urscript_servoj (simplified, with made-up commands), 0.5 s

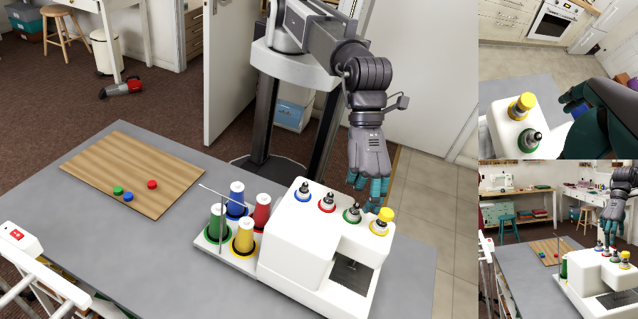R joints -38 97 184 2 -64 -2, 632 485 313, -6 -3 -100, 77 64 -6, 92, tips 16 -7 122, 22 103 119, 5 96 124, -9 31 78, -19 33 70. Torso joints 694. Base. Camera 1201 523 798, -65 -39 -65, -56 82 6
servoj([-0.6648, 1.6998, 0.184, 0.0337, -1.1140, -0.0314])
rq_move(3)
set_thumb([0.016, -0.007, 0.122])
set_index([0.022, 0.103, 0.119])
set_middle([0.005, 0.096, 0.124])
set_ring([-0.009, 0.031, 0.078])
set_little([-0.019, 0.033, 0.070])
set_torso([0.694])
set_base([0.000, 0.000, 0.0000])

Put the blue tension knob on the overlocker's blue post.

servoj([-0.6323, 1.7126, 0.174, 0.0362, -1.1269, -0.0381])
rq_move(31)
set_thumb([0.015, 0.001, 0.122])
set_index([0.023, 0.096, 0.121])
set_middle([0.006, 0.092, 0.123])
set_little([-0.018, 0.033, 0.070])
set_base([0.000, 0.000, -0.0001])
